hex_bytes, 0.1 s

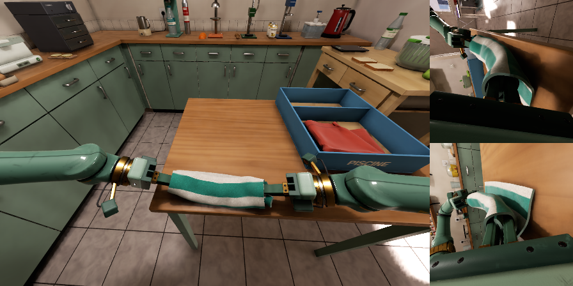R 112 354 171, -89 42 19, 45 88 18, 9. L -90 350 190, 91 42 0, -40 88 26, 9. Base. Head 3 46. Camera 396, 0 72 70, 100 0 0

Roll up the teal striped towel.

800800800800800800F2F80A802805806802810EAE800800800800800
